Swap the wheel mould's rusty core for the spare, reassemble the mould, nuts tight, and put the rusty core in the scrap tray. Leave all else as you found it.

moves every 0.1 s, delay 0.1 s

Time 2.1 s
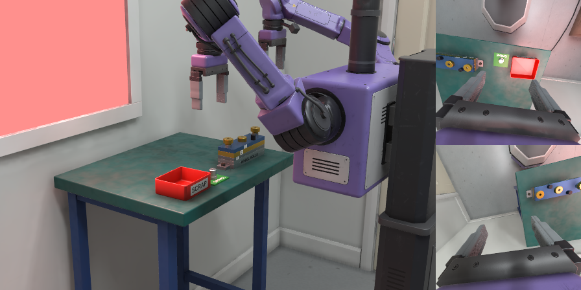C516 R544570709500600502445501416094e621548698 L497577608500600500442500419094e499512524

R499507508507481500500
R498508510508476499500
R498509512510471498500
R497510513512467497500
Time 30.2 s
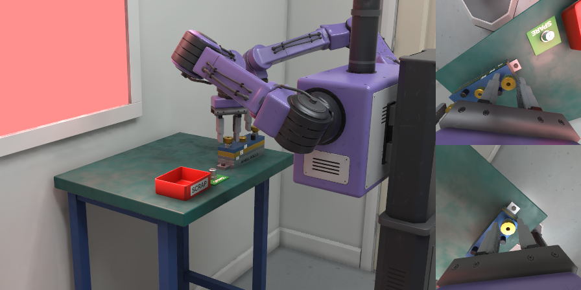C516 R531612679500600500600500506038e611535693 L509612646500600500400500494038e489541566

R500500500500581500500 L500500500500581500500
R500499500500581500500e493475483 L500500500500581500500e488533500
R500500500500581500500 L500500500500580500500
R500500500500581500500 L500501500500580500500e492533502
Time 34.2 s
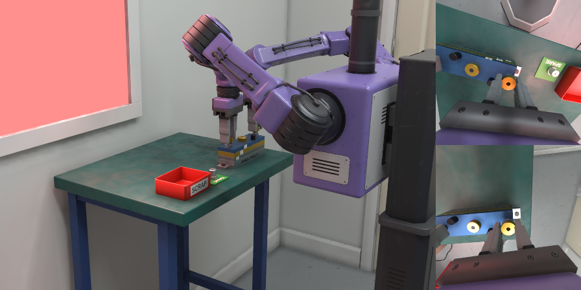C516 R531612679500600500526500596028e612545697 L509612646500600500474500404028e499528568

R500500500500468500500
L501499499500489500500
hold
hold
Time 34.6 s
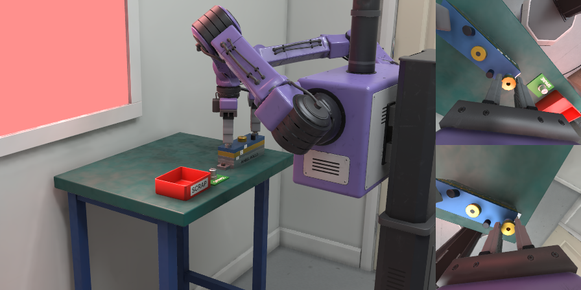C516 R531612679500600500499500600028e612547698 L509612646500600500501500400028e502526568

hold
R500500500500525500510e499496499 L501499499500525500510e489509498
R500500500500550500500 L501499499500550500500
R500500499500572500500 L501500499500572500500e474525495
R500500499500579500500 L500501500500579500500
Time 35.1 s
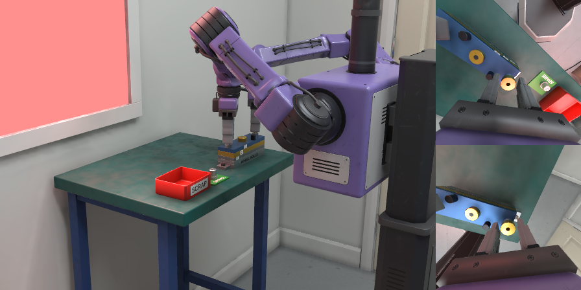C516 R531612679500600500528500596038e612544697 L509612646500600500472500404038e498529567

R500500499500581500500e497480492 L499501500500581500500e475531497
R500500500500581500500 L499500501500581500500
R500500500500581500500 L500500500500581500500e480532498
R500500500500581500500 L500500500500581500500
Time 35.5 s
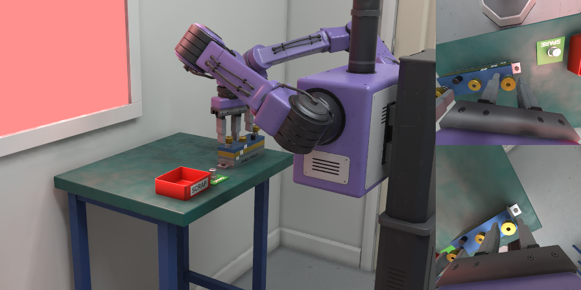C516 R531612679500600500592500539038e611537694 L509612646500600500408500462038e490539566

R500500500500581500500e495476487 L500500499500581500500e485532499
R500499500500581500500 L500500500500581500500
R501499500500581500500e493475484 L500500500500581500500e489532500
R500499500500581500500 L500500500500581501500
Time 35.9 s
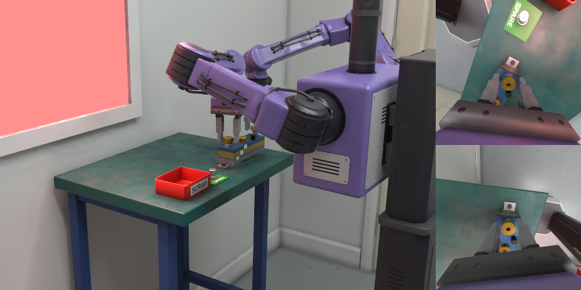C516 R531612679500600500588500452038e609529690 L509612646500600500412500548038e486548566

R500500500500581500500 L500500500500581500500e492533501
R500500500500581500500 L500500500500580500500
R500500500500581500500e487472474 L499500500500580500500e495532502
R500500500500581500500 L499500500500580500500
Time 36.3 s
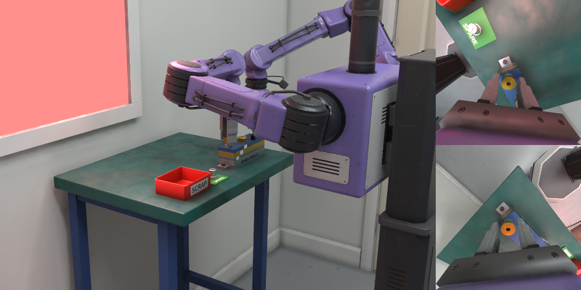C516 R531612679500600500518500402038e606520682 L509612646500600500483500599038e484558566

R500500500500581500500 L500500500501581500500e498530502
R500499500500581500500 L500501500501581500500e499530502
R500499500500581500500 L500501500501581500500e501532503
R500499500500576500500 L500500499500577500500
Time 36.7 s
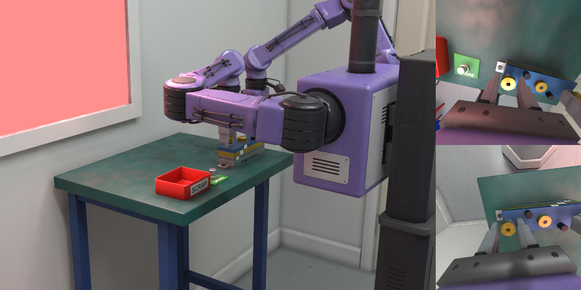C516 R531612679500600500434500425038e601512671 L509612646500600500566500575038e483568567

R500500501500556500500 L500500500500556501500
L501500500500532500500
hold
L501500500500503500500
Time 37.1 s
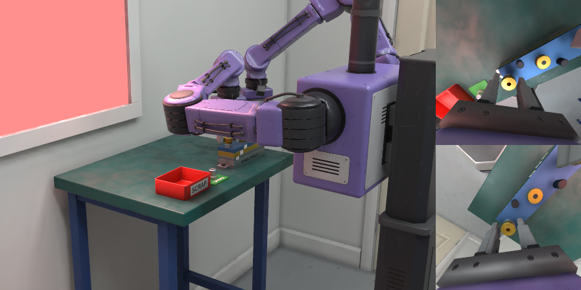C516 R531612679500600500403500475038e597508664 L509612646500600500597500525038e484572567

Le500504499
hold
hold
hold
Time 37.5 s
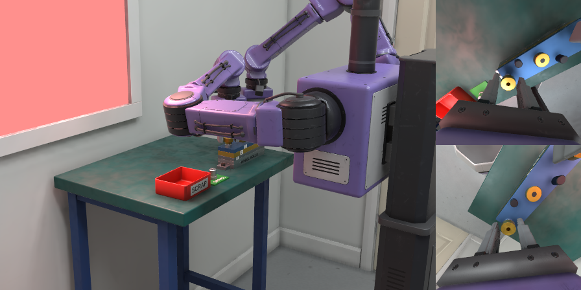C516 R531612679500600500403500476038e597508664 L509612646500600500597500524038e484573568

hold
R501500499500475500461e509507514 L500500500500475500462
R501499499500450500500 L500500500500450500500
R501499499500429500500 L500499500500428500500e497473496
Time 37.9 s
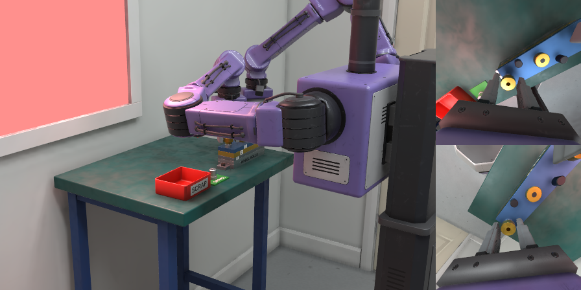C516 R531612679500600500406500466029e599509667 L509612646500600500594500534029e484571567

R501499499500421500500e520524538 L500499500500421500500
R501499499500419500500 L500499500500419500500
R501499499500418500500 L499499500500419500500e501470497
R501499499500418500500 L499499500500419500500
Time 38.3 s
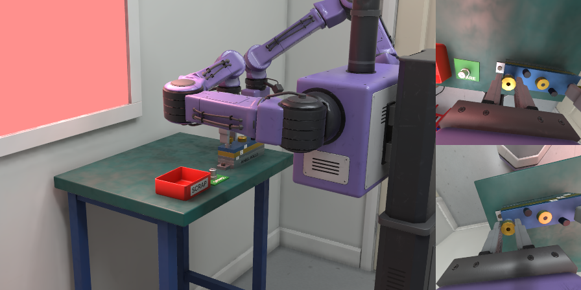C516 R531612679500600500463500407029e604517679 L509612646500600500536500593029e483561566

R501499499500418500500e514531530 L499498500500419500500e504471499
R501498499500418500500 L499498500500419500500
R501498500500419500500e511531525 L499498499500419500500e507471499
R501498500500419500500 L499498499500419500500
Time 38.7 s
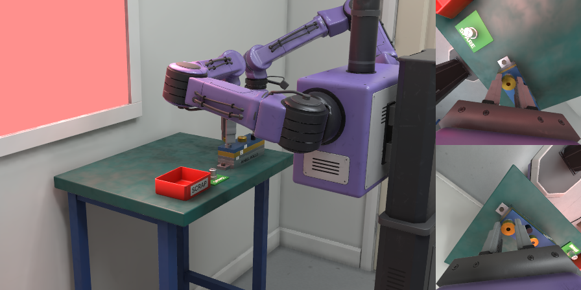C516 R531612679500600500550500413029e608526687 L509612646500600500450500587029e485552566

R501498500500419499500 L499498499500419500500e510471500
R501498500500419500500 L500498499500419500500
R501498500500418500500e505527515 L500498499500419500500e514470501
R501498500500419500500 L500498499500419500500
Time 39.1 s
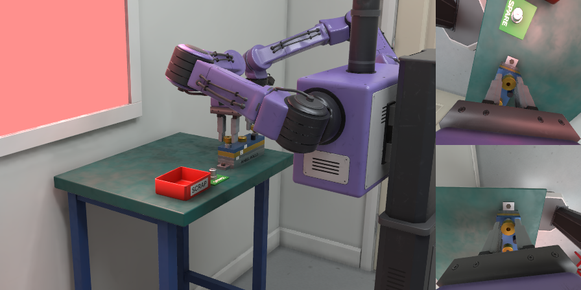C516 R531612679500600500599500485029e611535693 L509612646500600500401500515029e489542566

R500497500500419500500 L500497499499419500500e518471502
R500497500500419500500 L500497499500419500500
R500499500500419500500e502523509 L500497499500419500500e522472503
R500499500500419500500 L501497499500419500500
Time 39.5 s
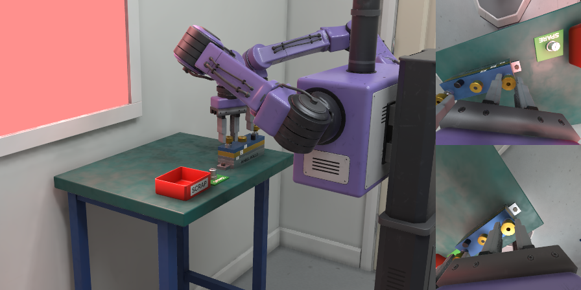C516 R531611679500600500573500568029e611542696 L509612646500600500426500432029e495532567

R501500500500423500500 L500498499500423500500e524475504
R500500500500444500500 L500499500500444500500
R500500499500468500500 L500499500500468500500
R500499499
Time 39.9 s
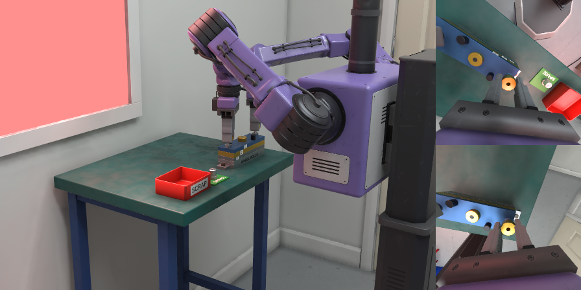C516 R531611679500600500505500600029e612547698 L509611646500600500495500400029e501526568

hold
hold
hold
R500493500500502500500 L500493499500501500500
R499487500500506500500 L499487500500505500500
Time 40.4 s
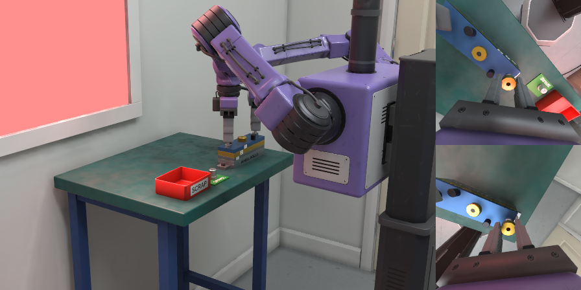C516 R531611679500600500499500600029e612547698 L509611646500600500501500400029e502526568

R493482501500520500500 L493482501500520500500
R485482503500537500500e487484493 L486482503500538500500e484512494
R471489507500554500500e473481490 L472489506500555500500e475525496
R459497509500565500500e462482487 L459497510500565500500e471535498
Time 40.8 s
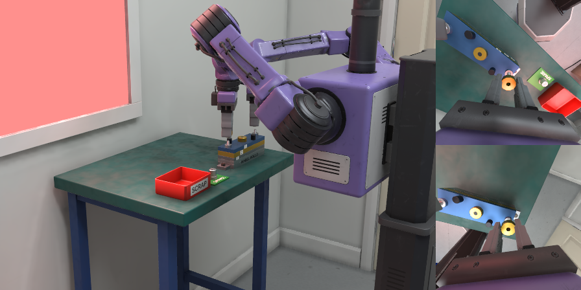C516 R528606679500600500523500597029e609542696 L507606647500600500477500403029e498528566

R453506510501570500500e455483484 L453507511500570500500e472541501
R454512510501572500500e455486482 L454514511500572500500e476543503
R463520509501573501500e460490483 L462521508500573500500e479544503
R472528507501574501500e467493485 L472529506500573500500e483543504
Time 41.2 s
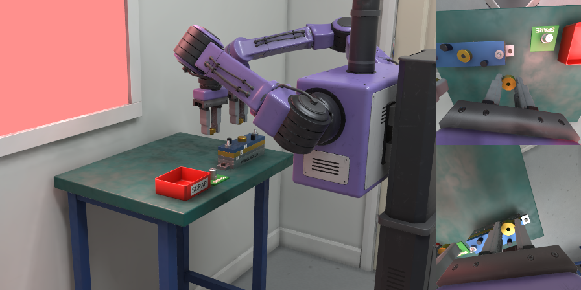C516 R514608682501600500584499554029e594538690 L493608650500600500416500446029e490541567

R483538505501573501500e474497488 L483538503500573501500e485544503
R491544503501570501500e478499490 L491545502500570501500e488543502
R497544501500561501500 L497544501501561501500e491538502
R500538500500548501500 L499538500501548500500e494530502
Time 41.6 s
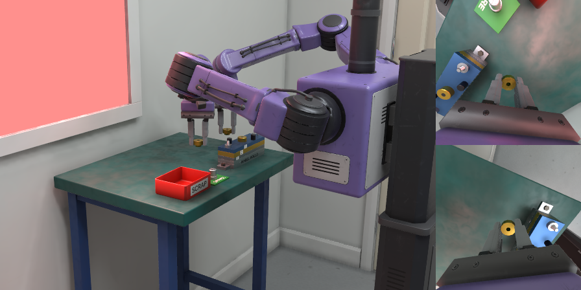C516 R508620684500600500597500478029e586537687 L487620651500600500403500522029e485555568

R501529500500530500500 L500528500501530500500e496522500
R501520500500515500500 L501520499500515500500
R500512500 L501512500
hold
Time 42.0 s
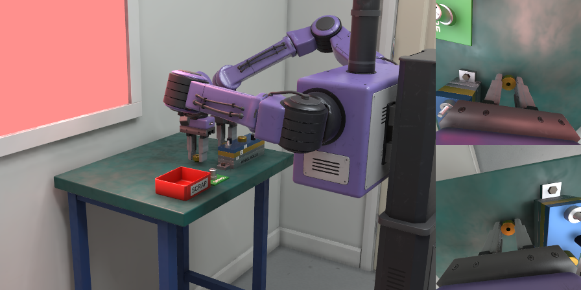C516 R508629684500600500584500446029e584538686 L487629651500600500416500554029e484561568

hold
R501500499500500500500
hold
hold
R500500500500500500510 L500500500500500500510
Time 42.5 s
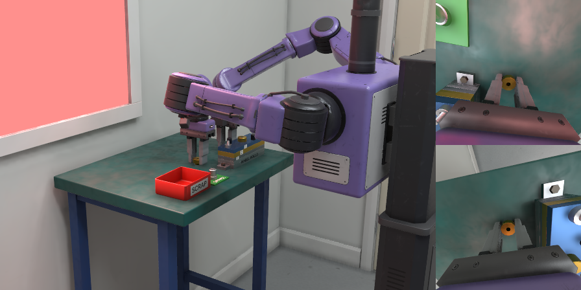C516 R508630684500600500584500446029e584538686 L487630651500600500416500554029e485561568

R500500500500500500509 L500500500500501500509
hold
R500500500
R500496500 L500496499
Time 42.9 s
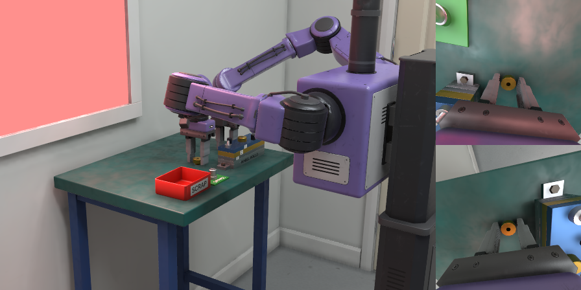C516 R508630684500600500584500445038e584538686 L487630651500600500416500555038e485561568

R500489500 L500490499
R500476500 L500477500
R500459500 L500462500
R503446497 L503449501e503476497
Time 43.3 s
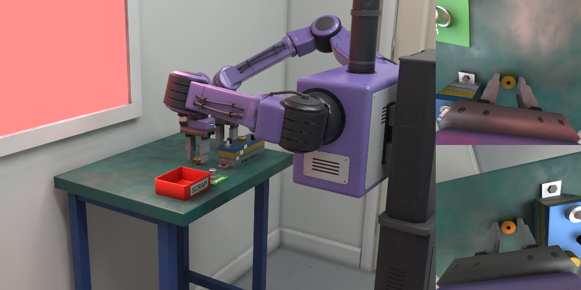C516 R508626684500600500584500446038e585536685 L487626651500600500416500555038e485558568

R509439493499500501500 L508442501501500499500e504473497
R520447484498500501500 L521447503502500498500e505476498
R534463474496500502500 L537461506504500497500e506480500
R545482465495500503500 L552479509505500497500e507486503
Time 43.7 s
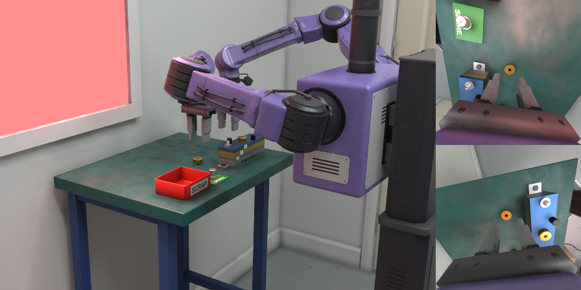C516 R511608681499600499584501445038e594527684 L490609651501600502416500555038e486550567

R551497461494500503500 L559496511506500496500e506495506
R545511465494500503500 L552511509e505502508
R530525474 L535524507503500497500e502511508
R515530485 L518528504
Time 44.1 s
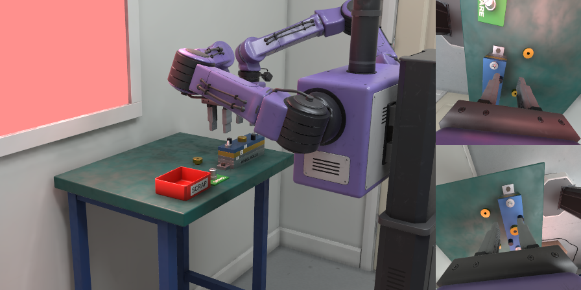C516 R527607670495600494584501445038e608525687 L507608655504600507416499555038e488549569

R505527493 L505525502
R501517497 L501516501
hold
hold
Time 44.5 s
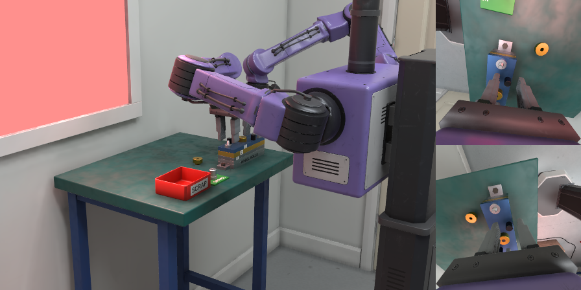C516 R529615667495600492584500445038e607527688 L510615656506600508416500555038e488552570

hold
hold
hold
R500500500500500500462 L500500500500500500462
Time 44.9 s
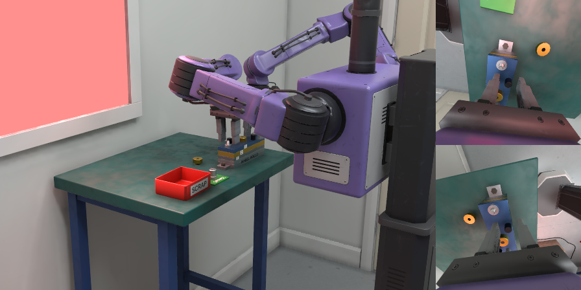C516 R529615667495600492584500445038e607527688 L510615656506600508416500555038e488552570

hold
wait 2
R500499500 L500498500
R500496500 L500495500
R500493500 L500492500
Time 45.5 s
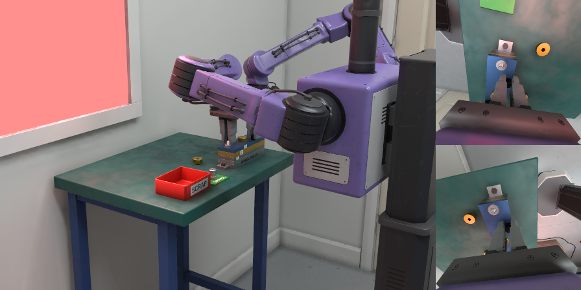C516 R529615667495600492584500445013e607527688 L510615656506600508416500555013e488552570

R500490500 L500489499
R500489500 L500488499
hold
hold
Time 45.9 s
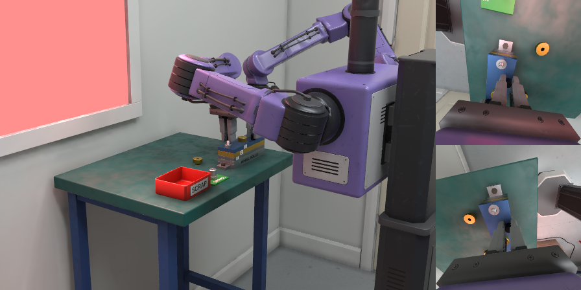C516 R529615668495600492584499445013e608527688 L510613656506600508416501555013e488551570

R501494499
hold
hold
hold
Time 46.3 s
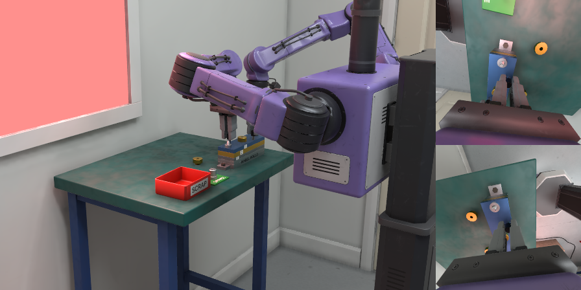C516 R529612667495600492584500445013e608526687 L510612656506600508416500555013e488551570

hold
R500501500500500500540 L500500500500500500529
R500501500500500500540e501504503
R500501500500500500540
R500500500500500500527
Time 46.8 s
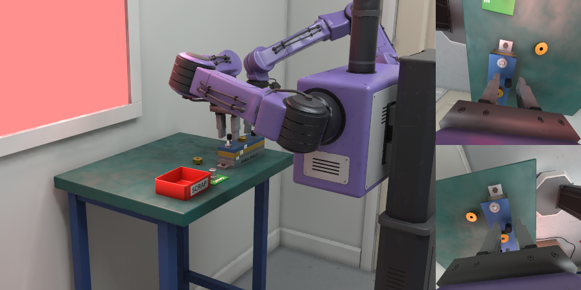C516 R529612667495600492584500445058e608527688 L510612656506600508416500555042e488551570

hold
hold
L499496498
L497490496
R497500498 L491483487500500501500e493492487
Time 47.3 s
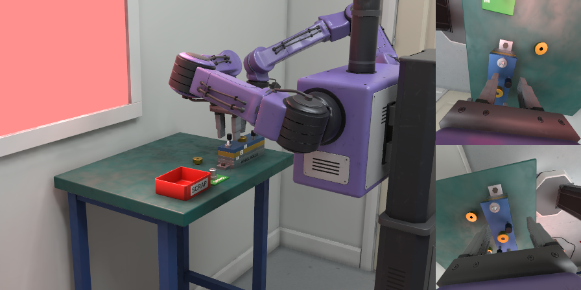C516 R529613667495600492584500445076e608527688 L510612656506600508416500555042e488550569

R492500495502500498500 L482476474498500502500e489487477
R483502490504500497500 L473476461496500503500e485485467
R473507485507500495500 L467481452494500504500e484485462
R472518484507500495500 L467488453494500504500e485488463
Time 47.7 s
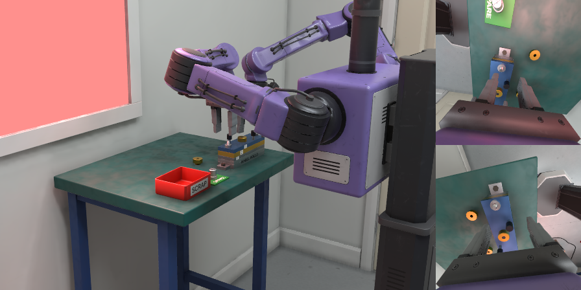C516 R526613666496600494584500445076e602526685 L504605648503600506416499555042e484546560

R479532488 L473493461494500503500e489492470
R490541494 L482497474
R498544499
R501536501
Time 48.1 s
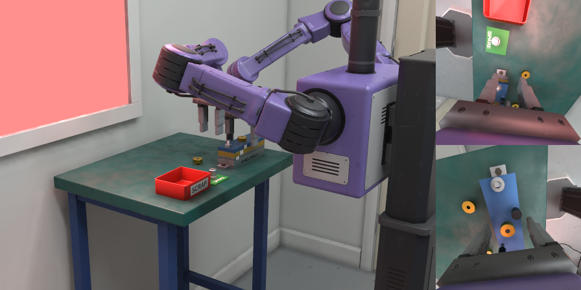C516 R520622662501600500584499446076e590528682 L496603635500600501416500555042e481544552

R501525501
R500514500
hold
hold
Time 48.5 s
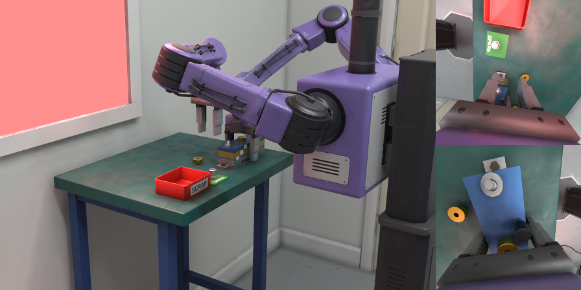C516 R520631662500600500584500445076e587530683 L496603635500600500416500555042e481544552

L500499500
hold
hold
hold
R500500500500500500460
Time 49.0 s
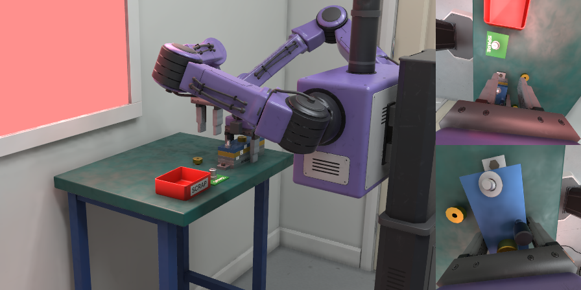C516 R520631662500600500584500445076e587530683 L496603635500600500416500555042e481544552

R500500500500500500460
R500500500500500500460
R500500500500500500490
R500500500500500500490
R500500500500500500490
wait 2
R500500500
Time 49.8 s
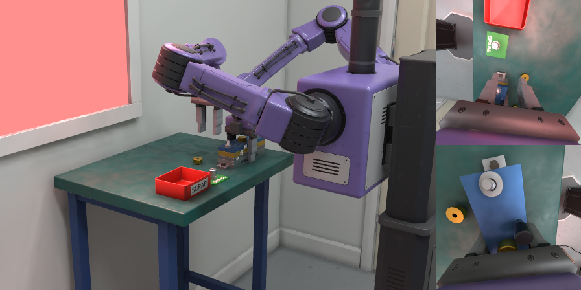C516 R520631662500600500584500445060e587530683 L496603635500600500416500555042e481544552

hold
hold
R500497500
R500494500
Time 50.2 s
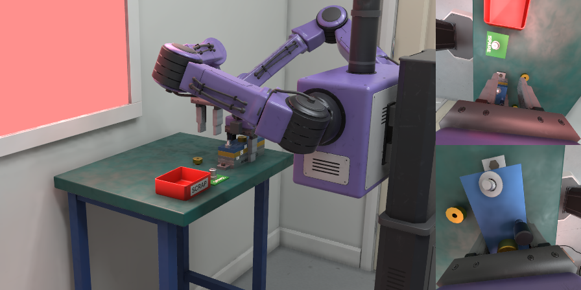C516 R520631662500600500584500445060e587530683 L496603635500600500416500555042e481544552

R500490500
R500486500
R500481500
R500475500
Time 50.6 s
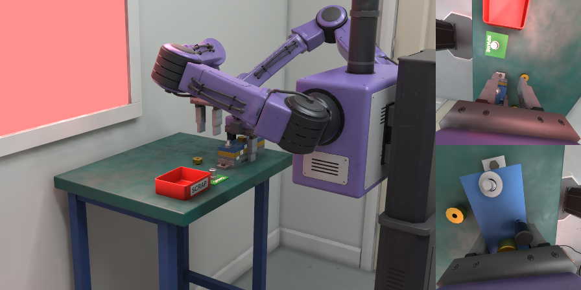C516 R520631662501600499584499445060e588530683 L495603635501600500416501555042e481544552

R500470500501500501500
R500468500
R499458500
R500456500e512489498
